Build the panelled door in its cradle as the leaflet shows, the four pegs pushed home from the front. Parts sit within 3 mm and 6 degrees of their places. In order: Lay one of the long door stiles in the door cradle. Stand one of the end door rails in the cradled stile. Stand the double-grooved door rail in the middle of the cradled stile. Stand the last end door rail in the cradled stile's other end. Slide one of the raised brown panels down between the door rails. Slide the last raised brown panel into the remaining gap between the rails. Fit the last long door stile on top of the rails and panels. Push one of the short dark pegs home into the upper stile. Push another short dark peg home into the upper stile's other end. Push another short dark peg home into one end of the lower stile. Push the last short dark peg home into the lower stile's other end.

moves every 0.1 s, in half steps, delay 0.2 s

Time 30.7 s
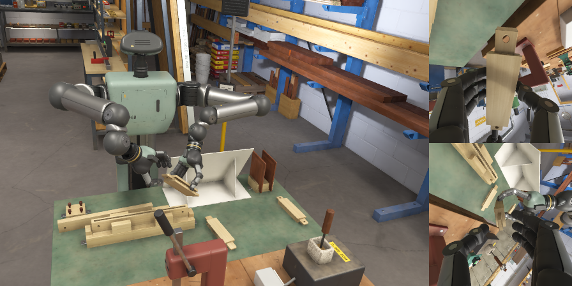C526 R464662510549571551514436576041t500470645i523529647m500529647r477529647e378607537 L485689532486564425585469458043t500531645i523471646m500471646r477471647e559634624

R496498503500502500500
hold
R497496505 L498494502
R497486505e508486500 L498482502e500486498
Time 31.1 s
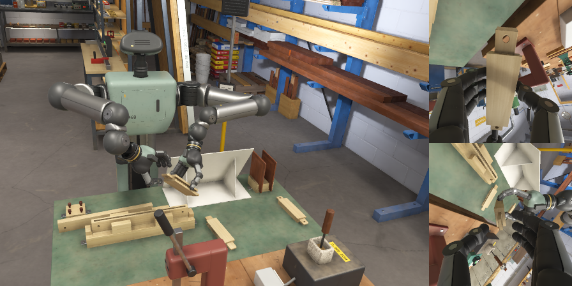C526 R464662510549571550514436576041t500470645i523529647m500529647r477529647e377607536 L485689532486564425585469458043t500531645i523471646m500471646r477471647e559634624

R498468502e508470500 L496466503e499470496
R499454504e511458502 L496454503e499458496
R497450505e511456504 L497450505e499456496
R497454505e511458502 L498452502e500460498
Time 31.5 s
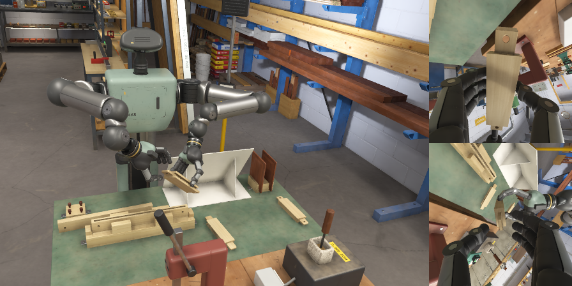C526 R464657510549571550514436576041t500470645i523529647m500529647r477529647e377603537 L485684532486564425585469458043t500531645i523471646m500471646r477471647e559630624

R497458505e510460500 L498456500e500462498
R498458502e510460500 L498456500e500462498
R498460502e510460500 L496458503e500462498
R497458505e508458500 L496456503e500460498
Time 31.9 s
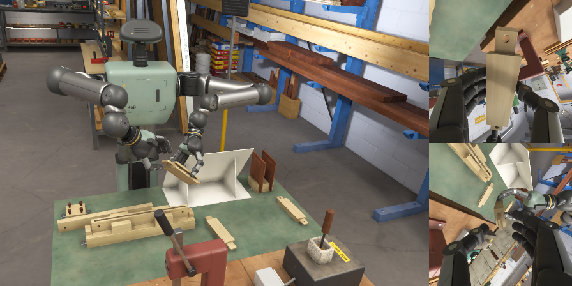C526 R464647511549571550515436576041t500470645i523529647m500529647r477529647e377594537 L485674532486564425585469458043t500531645i523471646m500471646r477471647e559621624

R497458505e508460500 L496456503e500460498
R497466505e508466498 L496466503e500466498
R497482505e507480497 L498482502e500480500
hold
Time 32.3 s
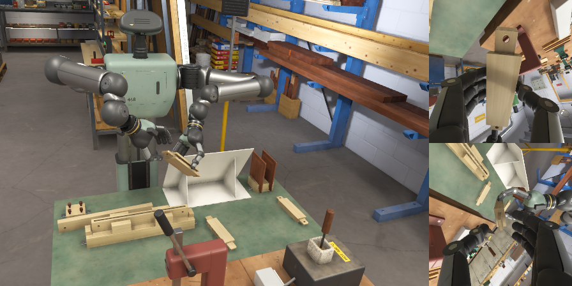C526 R464638510549571550515436576041t500470645i523529647m500529647r477529647e377585537 L485665532486564425585469458043t500531645i523471646m500471646r477471647e559612623

hold
L498496502
hold
hold
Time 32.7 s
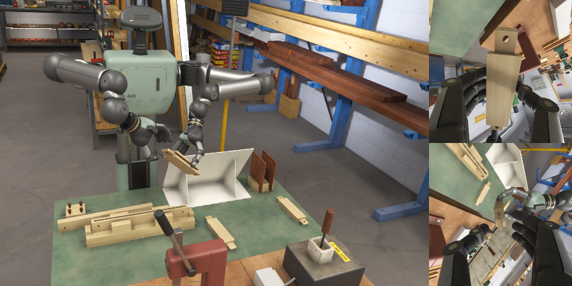C526 R464637510549571550515436576041t500470645i523529647m500529647r477529647e377582536 L485664532486564425585469458043t500531645i523471646m500471646r477471647e559609624

R502504510498498498500
R511516514497498494500
R520530521497498494500
R526538528497496496500i500499500m500499500r500499500
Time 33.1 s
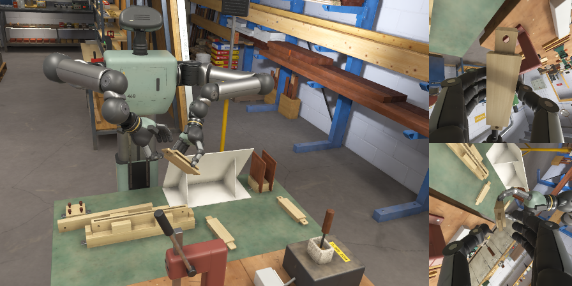C526 R465638511549571550513437577041t500470645i523529647m500529647r477529647e377583536 L485664532486564425585469458043t500531645i523471646m500471646r477471647e559609624

R526538530t500504500i500495500m500495500r500495500
R524532528t500507500i500492500m500492500r500492500
R517524523t500510500i500489500m500489500r500489500
R509516517500500498500t500512500i500489500m500489500r500489500
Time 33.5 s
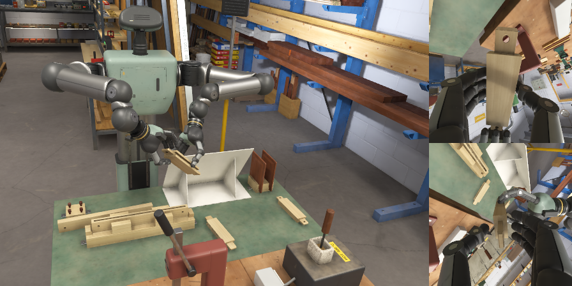C526 R471647516550571550510438578037t500471645i523526647m500526647r477526647e375590534 L485664532486564425585469458043t500531645i523471646m500471646r477471647e559609624

R502506510t500510500i500494499m500494499r500494499
R497502505t500501499m500498499r500498499
Rt500509496i500494498m500494498r500494498
Rt500518492i500489496m500489496r500489496
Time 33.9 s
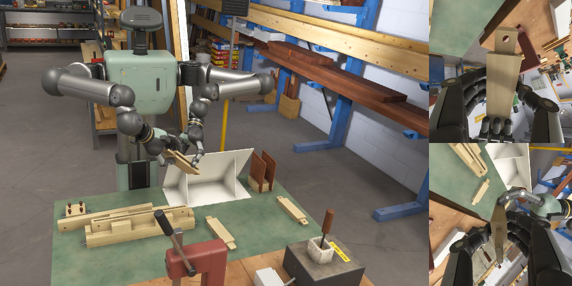C526 R473649519551570550510438578021t500480646i523518647m500518647r477518647e375593533 L485664532486564425585469458043t500531645i523471646m500471646r477471647e559609624

Rt500524489i500487495m500487495r500487495
hold
Ri500487495m500487495r500487495
hold
Lt500478493i500513497m500513497r500514496
Lt500490498i500506499m500506499r500507499
L499496504t500501500i500500501m500500501r500500501
Li500499500m500499500r500499500
hold
L498490513t500500499i500499499m500499499r500500499
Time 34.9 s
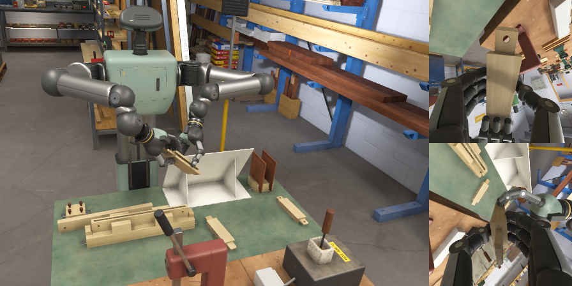C526 R473650519551570550510438578018t500481644i523517646m500517646r477517646e375593533 L485664532486564425585469458046t500533645i523470647m500469647r477469647e559609624

L501478526500498500500t500501500i500498500m500498500r500499500
L508474543502496502500t500505500i500494500m500495500r500494500
L515474558507494505500t500509500i500491500m500491500r500491500
R494502499496498501500 L524498559514490508500t500508500
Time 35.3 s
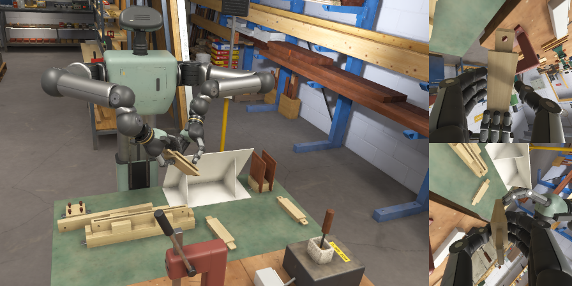C526 R473650519551570550510438578018t500481644i523517646m500517646r477516646e375594533 L485661536487564425586469459049t500534645i523468647m500467647r477468647e560608625

R486508490491496504500 L532530551520484510500
R473518485485494507500 L535550544525480512500
R456526482480490510500 L537554542527478513500
R435528492476486511500 L536554538527478513500
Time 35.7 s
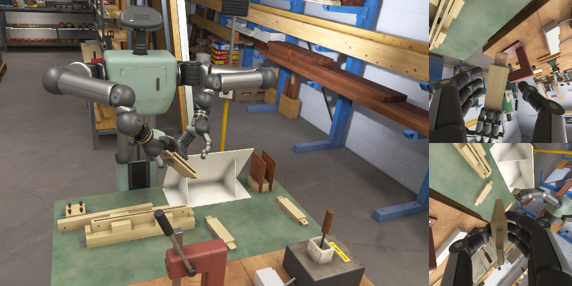C526 R471651517548574548509442581018t500481644i523517646m500517646r477516646e375592533 L492664547489572431591480464065t500542645i523460647m500460647r477459647e563606633

R418528508476482513500 L534554536527478511500
R408526518476480513500 L531556533524476510500
R403528523474480515500 L531560525524474510500e499510496
R401528523474478515500 L531566514524474508500e497510482
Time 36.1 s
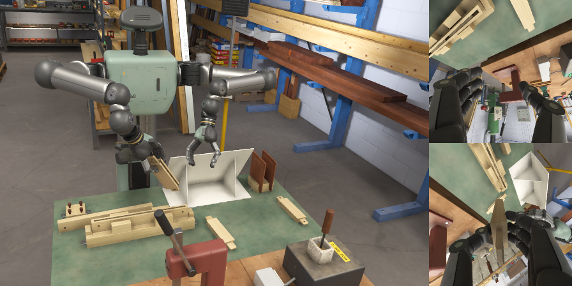C526 R457659516536585539504457590018t500481644i523517646m500517646r477516646e369588534 L500676556492583445597495478066t500542645i523460646m500459647r477459647e564608638

R405528523476478513500 L530566506523474506500
R407532522478480512500e446482517 L529570501523472504500
R409534524478480514500 L530568496521472504500
R410534528478478514500 L530570496521472504500
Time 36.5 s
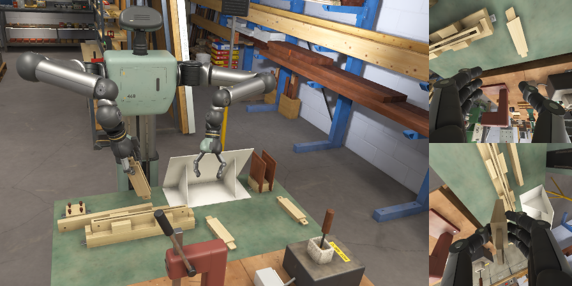C526 R436665521522594526493475597018t500481644i523517646m500517646r477516646e355584537 L507691559497592460600503498066t500542645i523460646m500459647r477459647e564611636

R412536529480478512500 L530568496521472504500
R412540529480478512500 L529570494521472502500
R412542529482480512500 L529572492521472502500e479524453
R422542527484482511500 L525580493521472504500e477528454
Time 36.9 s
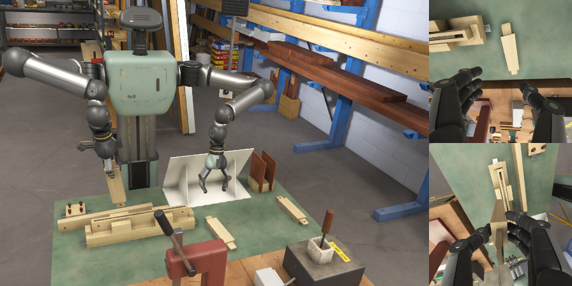C526 R416674526509599512478490597018t500481644i523517646m500517646r477516646e342582541 L515707557501597476598504520066t500542645i523460646m500459647r477459647e561617628

R433544523485484509500 L521590494521474504500e472538452
R458538514491488506500 L514590497519478504500e471542457
R481532508 L508584500515480503500
R495520505498498502500 L504566501511486502500
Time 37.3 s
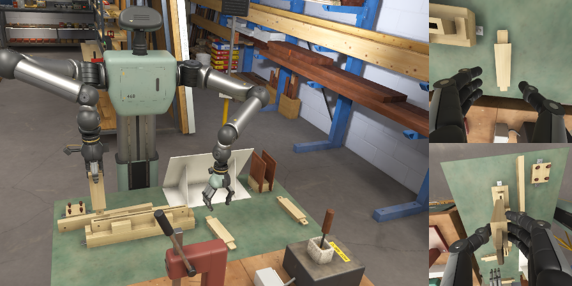C526 R399684530501600501466499594018t500481644i523517646m500517646r477516646e332585544 L520726556502600492592502540066t500542645i523460646m500459647r477459647e556623619

R499508504 L501546504509490502500
L500522502
L498506502
hold
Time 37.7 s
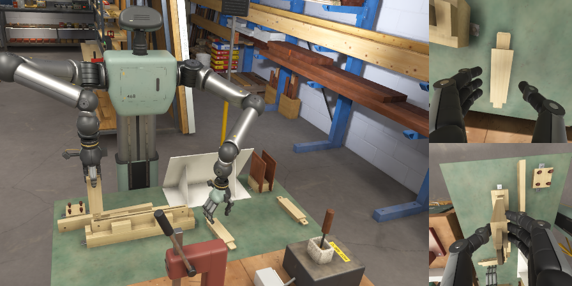C526 R398688531500600500464500593018t500481644i523517646m500517646r477516646e331587544 L521740556500600501587500549066t500542645i523459646m500459647r477459647e551631613

hold
hold
hold
R502498502
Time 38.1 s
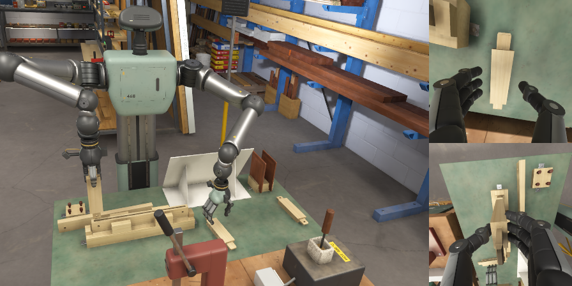C526 R398688531500600500464500593018t500481644i523517646m500517646r477516646e331587544 L521740556500600501587500549066t500542645i523459646m500459647r477459647e551632612

L502498502
R501496504
R501496504
hold
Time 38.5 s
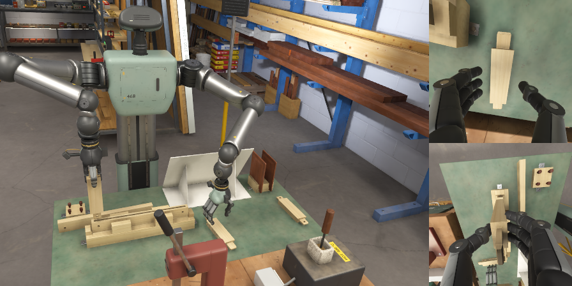C526 R398688531500600500464500593018t500481644i523517646m500517646r477516646e331587543 L521740556500600501587500549066t500542645i523459646m500459647r477459647e551632612

hold
R501508504 L501510504
R501518504 L501526504
R501520504500502502500 L499542504
R500518502 L498546502t500498500i500502500m500502500r500502500
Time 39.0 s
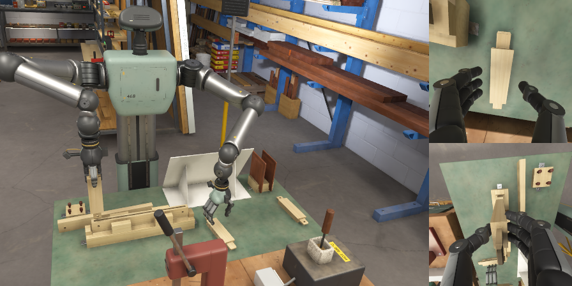C526 R399688531500600500464500593018t500481644i523517646m500517646r477516646e332587543 L521741556500600501587500549066t500542645i523459646m500459647r477459647e551632612

R498518502500500500500 L499546504t500495500i500505500m500505500r500505500
R498520502 L498536502t500491500i500509500m500509500r500509500
R499524504 L498526502t500489500i500511500m500511500r500511500
R498524502e513506493 L498516502t500488500i500511500m500511500r500511500
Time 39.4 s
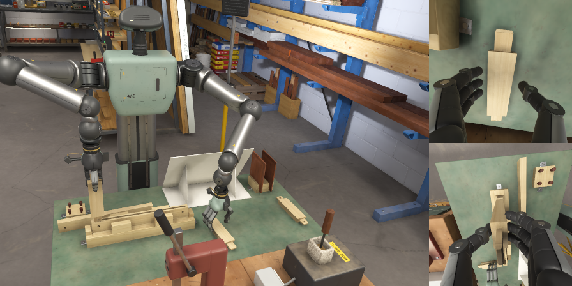C526 R399693531499600500465499594018t500481644i523517646m500517646r477516646e333590542 L521751556500600501587500549063t500541645i523461647m500461647r477461647e548638611

R498520502e511506494 L500508502t500495500i500503500m500503500r500503500
R500514502 Lt500495498m500501499r500502499
Lt500485496i500505498m500506498r500506498
Lt500477492i500511497m500511497r500512497
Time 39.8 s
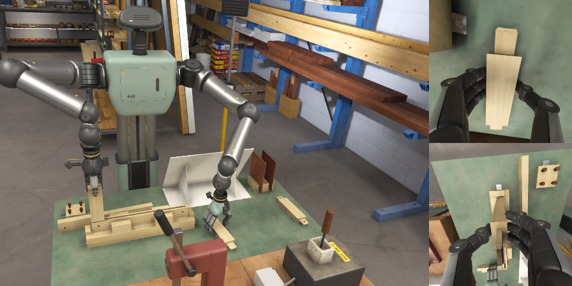C526 R399699531499600500465499594018t500481644i523517646m500517646r477516646e335592540 L521755557500600501587500549046t500533645i523470647m500470647r477470647e547640611

Lt500478493
Lt500477493i500515497m500515497r500515497
hold
hold
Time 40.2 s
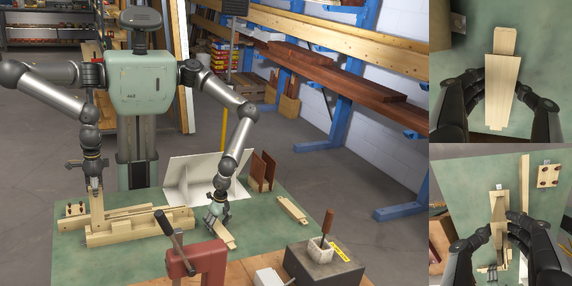C526 R399699531499600500465500594018t500481644i523517646m500517646r477516646e335592540 L521755557500600501587500549042t500530644i523470646m500470646r477470646e547640611

Rt500518493i500490497m500490497r500491497 L500478502i500514497
R498500502t500506498i500497499m500497499r500497499 L500456502
R499498504t500499500i500501500m500501500r500501500 L498434500e515462501
R499496504 L492418502498502498500
R498482502t500499500 L473412495489512496500
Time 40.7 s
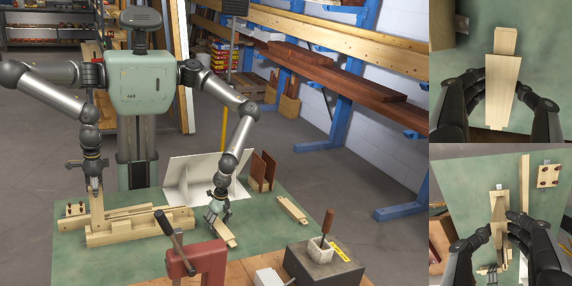C526 R399699531499600500465500594019t500480644i523517646m500517646r477517646e335592540 L521751556500600500587500549042t500530644i523471646m500471646r477471647e549638612

R498462502i500501500m500501500r500501500 L451418489480522494500
R499440504t500498500i500503500m500503500r500503500 L436424486477526494500
R498426502t500493500i500508500m500508500r500508500 L431430483477528494500
R500416500502504500500t500490500i500510500m500510500r500510500e492460520 L427436481474528493500e493476485
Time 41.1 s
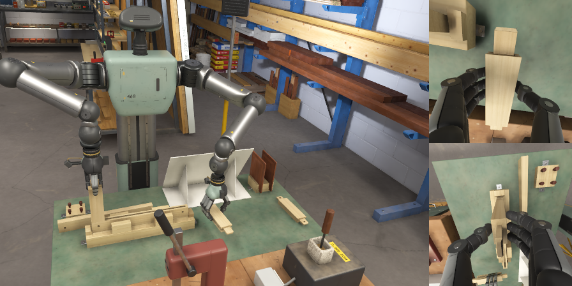C526 R399695531499600500465499594023t500478645i523518647m500518647r477518647e334590541 L515733555502600492591501541042t500530644i523471646m500471646r477471647e553629614

R501412494506508497500t500493500e492458520 L423438480472526493500e491478475
R501414484511516496500i500504500m500504500r500504500 L422438478472526493500
R501416475517522493500e495468517 L419438479473526495500
R506420470520526490500e503464516 L419442481473524495500
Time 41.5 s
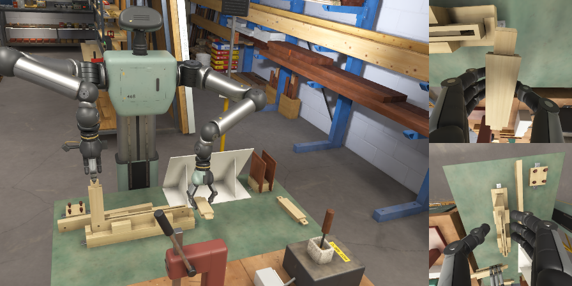C526 R399678530501600502468498595039t500471645i523527647m500527647r477527647e330582546 L500719550503596473598503521042t500530644i523471646m500471646r477471647e552624611

R510424468520528490500e512468510 L417442479472524493500
R516428466520528490500e521472504 L416440478470524494500
R518434466520528490500e531470502 L414442478471524495500
R522448467519528492500e534478496 L414446478471524495500
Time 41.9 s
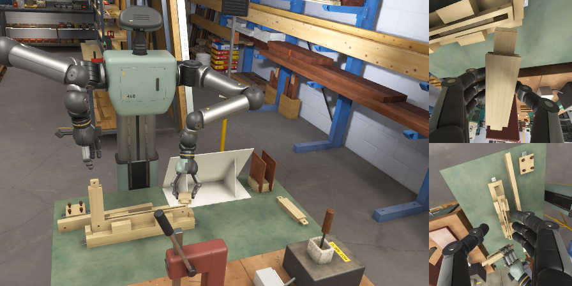C526 R400660524509599515485487598041t500470645i523529647m500529647r477529647e329575550 L482706544501588453600500502042t500530644i523471646m500471646r477471647e548621604

R525462469519528492500 L412448478470524494500
R526480475518528490500 L410454477468522494500
R526490477518528490500 L406458475469522496500e454504462
R523496481518526490500 L401462474469522496500e454504464
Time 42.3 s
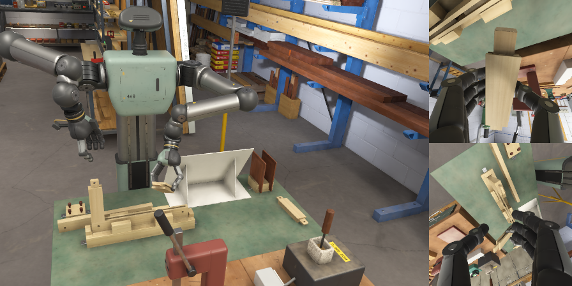C526 R405649516520594527505472596042t500469645i523529647m500529647r477529647e335571549 L463694538494576435599494484042t500530644i523471646m500471646r477471647e539619595

R518498486515520493500 L403464474469520496500e455504468
R513500493511516494500 L406468477471518495500e455492466
R512500498507512497500 L417472481473518497500e455464468
L440478487479514498500e458450473
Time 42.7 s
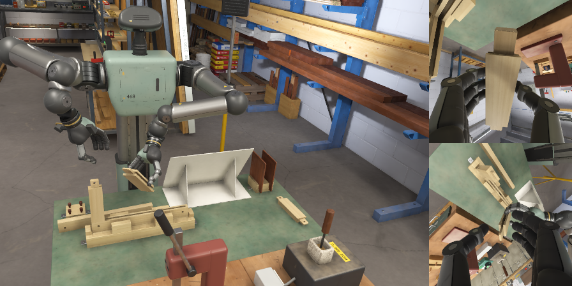C526 R410648511532589534520459589042t500469645i523529647m500529647r477529647e337575546 L442686531484559421594485471042t500530644i523471646m500471646r477471647e528620586

L462484491485510499500
L481490498
hold
hold
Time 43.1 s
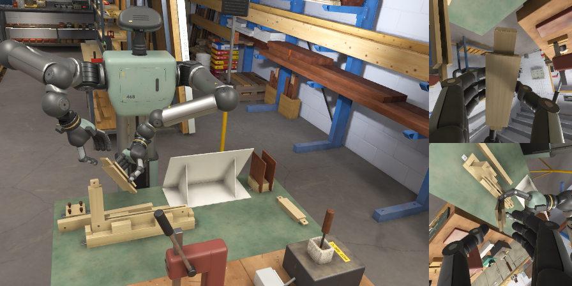C526 R411648510535587535525455586042t500469645i523529647m500529647r477529647e337577545 L428682527478548415591479464042t500530644i523471646m500471646r477471647e519614580

hold
R501498504
hold
hold
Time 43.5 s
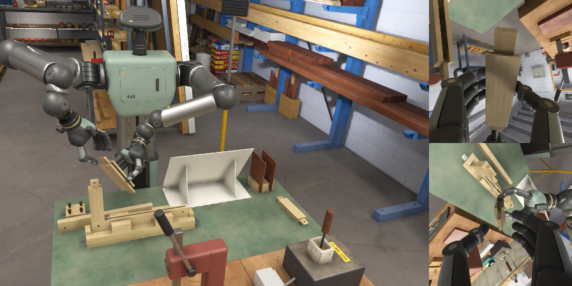C526 R412648510535587535524455586042t500469645i523529647m500529647r477529647e337576545 L427681527477546414591478464042t500530644i523471646m500471646r477471647e518613580

R501498506 L499496506
hold
hold
L502498502498500500500
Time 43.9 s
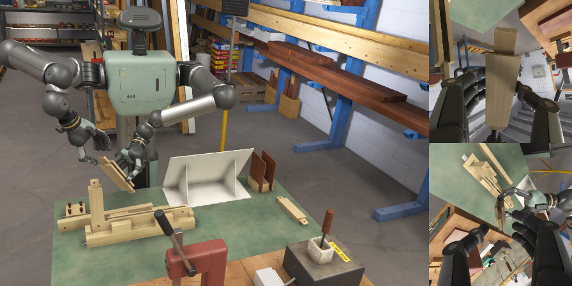C526 R411648511535587535524455586042t500469645i523529647m500529647r477529647e337576545 L426681527477546414591478464042t500530644i523471646m500471646r477471647e518613580

hold
R503504507500500498500
R509518513500498498500 L501496504
R514532518500496498500
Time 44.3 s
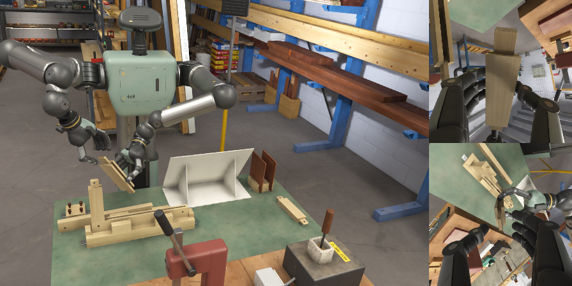C526 R412648511535587535524455586042t500469645i523529647m500529647r477529647e337576545 L426681527477546414591478464042t500530644i523471646m500471646r477471647e517612580

R520540521499496496500
R521542522t500503500i500496500m500496500r500496500
R518540521t500507500i500493500m500493500r500493500 L501498504
R516532517500500500500t500510500i500490500m500490500r500490500
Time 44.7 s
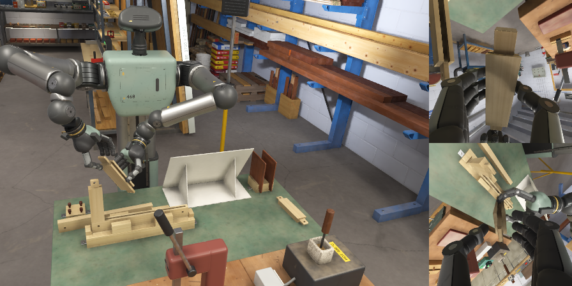C526 R415656514536586536521455587041t500470645i523529647m500529647r477529647e335581544 L426681527477546414591478464042t500530644i523471646m500471646r477471647e518612580

R511520514t500511500i500489500m500489500r500489500
R508510509t500506500i500499500m500499500r500496500
R503504507t500506498i500497499m500497499r500497499
Rt500514494i500493497m500493497r500493497
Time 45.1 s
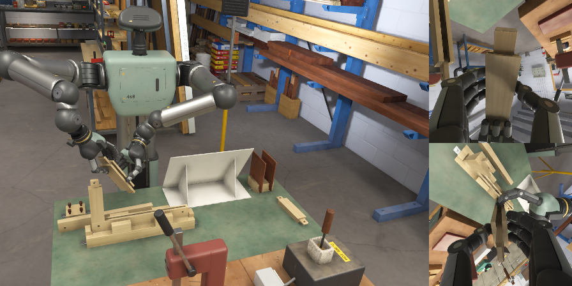C526 R417662517536586536521454587022t500479645i523518647m500518647r477518647e335585542 L426681527477546414591478464042t500530644i523471646m500471646r477471647e517612580

Rt500521490i500488495m500487495r500487495
Rt500521490i500488496
Rm500488496r500487495
Rr500487496
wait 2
Lt500488498i500507499m500507499r500507499
L501496506t500500499i500501500m500501500r500501500
Lt500501500i500499500m500499500r500499500
L503496507
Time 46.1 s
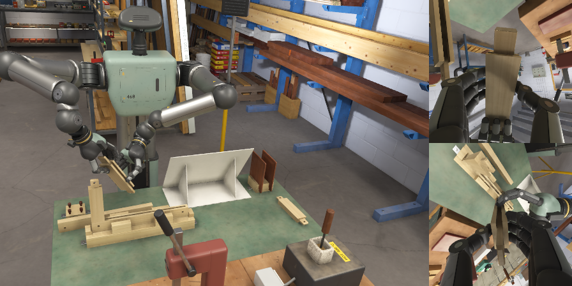C526 R418662517536586537521454586018t500481644i523517646m500517646r477518646e335586542 L426681527477546414590478464042t500531644i523471646m500471646r477471647e517612580

L506488519t500499500i500499500m500499500r500499500
L513480536t500501500i500499500m500499500r500499500
L528470548502498502500t500504500i500495500m500496500r500496500
L548464546504498501500t500508500i500491500m500492500r500492500e559554542
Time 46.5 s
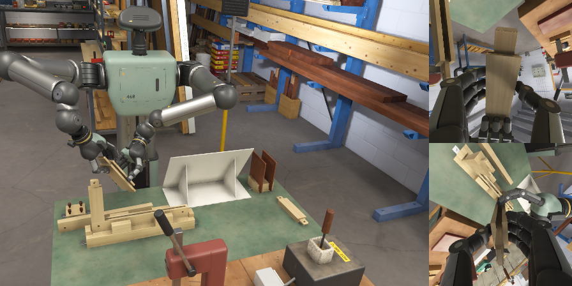C526 R418662517536586537521454586018t500481644i523517646m500517646r477517646e335586542 L427680528477546414591478464047t500533644i523469647m500468647r477468647e519613581

L576464524506496501500t500509501i500491500m500491500r500491500e571516549
L595466498508494500500m500494500r500494500e580472558
L603468486510492500500t500504500e582458568
L603470486510494500500e580460576
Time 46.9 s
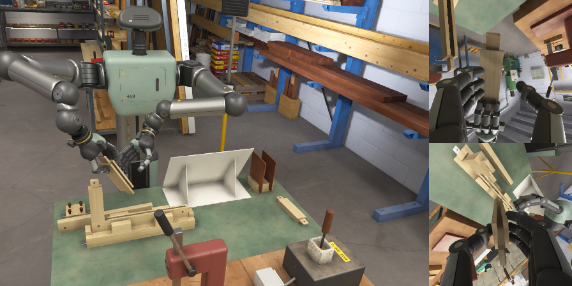C526 R418662517536586536521454587018t500482643i523517646m500518646r477518646e335586542 L437674536478548415591480464059t500539645i523462647m500462647r477462647e531622589

L602476492511494502500e575468583
L606480498511492502500
R501494504 L605480504513492502500
L606488510515490501500
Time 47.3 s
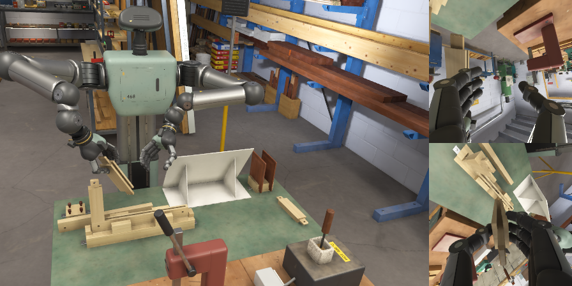C526 R418663517536586536521454586018t500482643i523517646m500518646r477518646e335586542 L460668533481555418593483467065t500543645i523459647m500459647r477459647e549613605

L607496516515490501500e543488587
L604500523515490501500e535490587
L601504529515490501500e530494582
L601508536515488501500e524498581
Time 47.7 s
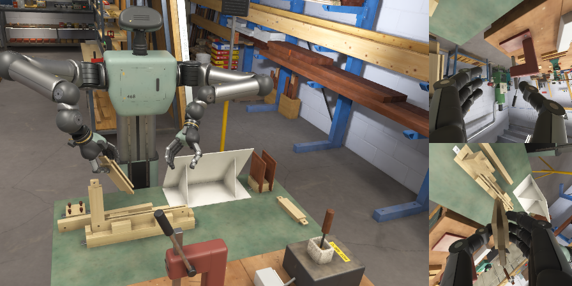C526 R418662517536586536521455587018t500482643i523517646m500518646r477518646e335585542 L483666534486563423595488472066t500543645i523459647m500459647r477459647e560610625

L597506540515486503500e517496578
L595510549517486503500
L590514556517486503500
L587514561515486503500
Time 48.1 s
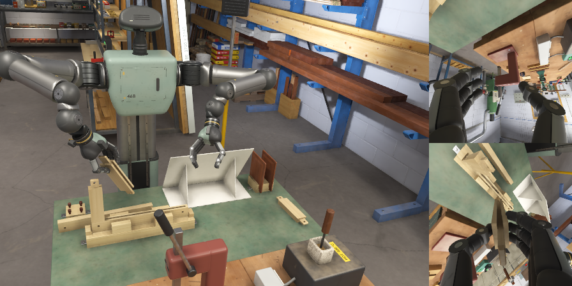C526 R418662517536586536521455587018t500482643i523517646m500518646r477518646e335586542 L506668541491571430598492480066t500543645i523459647m500459647r477459647e565609644

L583516561515486503500
L585518561517484505500
L578516558515486503500
L567514550513488504500
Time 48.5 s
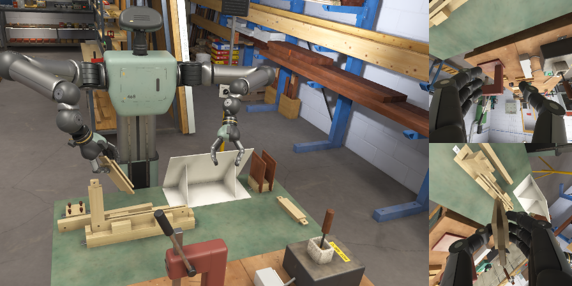C526 R418662517536586536521455587018t500482643i523517646m500518646r477518646e335586542 L525671554496578438599497489066t500543645i523459647m500459647r477459647e567610662

L550510537511490502500
L533506524508494500500
L515502513
hold
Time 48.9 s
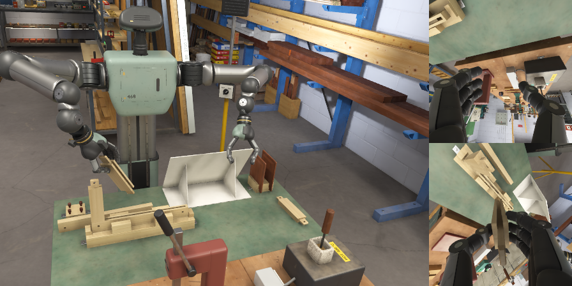C526 R418662517536586536521455587018t500482643i523517646m500518646r477518646e335586542 L540675565499584446600500498066t500543645i523459647m500459647r477459647e565612674

hold
Rt500520492i500488496r500486495
hold
hold
